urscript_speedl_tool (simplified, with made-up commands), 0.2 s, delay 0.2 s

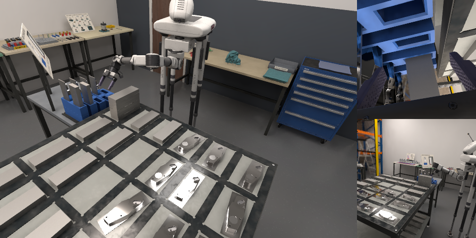R -515 699 1361, -40 71 -58, 83 0 -56, 96. Base. Camera 820, 4 58 81, 100 -6 0

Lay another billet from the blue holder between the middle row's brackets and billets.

speedl(in_tool([-0.122, -0.025, 0.105, 0.00, 0.00, 0.00]), a=5)
rq_move(32)
set_base([0.000, 0.000, 0.00])
